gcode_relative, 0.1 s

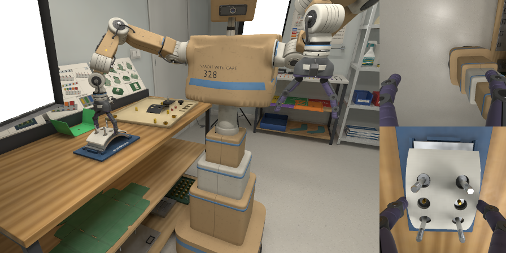R 382 -478 88, 0 0 -100, 2 100 0, 102, tips 0 -60 147, 0 58 147. L 388 332 286, 0 0 -100, 0 -100 0, 126, tips 0 75 146, 0 -74 147. Base. Camera 1063 294 485, -83 -41 -38, -43 90 -2

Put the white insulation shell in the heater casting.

T1 G91 G1 X0.1 Y0.0 Z-2.7 A0.0 B0.0 C0.0 S87.0
